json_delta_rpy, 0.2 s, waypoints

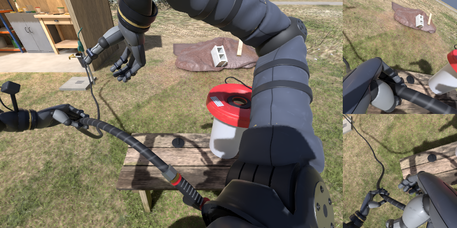R 475 -190 1089, 48 66 -58, 34 -74 -57, 72, tips 15 4 124, 21 91 126, 4 91 125, -12 91 121, -27 89 109. L 587 -122 880, -54 -65 -54, -81 56 14, 2, tips 1 -32 122, 21 -47 123, 3 -51 125, -11 -70 121, -21 -97 104. Head -45 39. Camera 113 -61 1219, 55 -55 -63, -70 -71 0

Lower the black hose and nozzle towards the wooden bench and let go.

{"right": {"position": {"x": -7.0, "y": 11.0, "z": -18.0}, "rotation": {"roll": -6.8, "pitch": 4.4, "yaw": 0.3}, "thumb": {"thumb_x": -0.1, "thumb_y": -1.3, "thumb_z": 0.0}, "index": {"index_x": 0.0, "index_y": -0.2, "index_z": 0.0}, "middle": {"middle_x": 0.0, "middle_y": -1.0, "middle_z": 0.0}, "ring": {"ring_x": 0.0, "ring_y": -0.4, "ring_z": 0.0}, "little": {"little_x": -1.0, "little_y": 3.3, "little_z": -1.4}}, "left": {"position": {"x": -2.2, "y": 0.0, "z": 6.4}, "rotation": {"roll": 0.7, "pitch": 3.0, "yaw": 2.3}, "grip": 0.00, "thumb": {"thumb_x": 20.4, "thumb_y": -47.6, "thumb_z": -24.2}, "index": {"index_x": -1.2, "index_y": 18.2, "index_z": -10.0}, "middle": {"middle_x": 2.3, "middle_y": 15.5, "middle_z": -8.0}, "ring": {"ring_x": -0.8, "ring_y": 5.3, "ring_z": -1.1}, "little": {"little_x": -6.4, "little_y": 16.2, "little_z": 5.4}}}
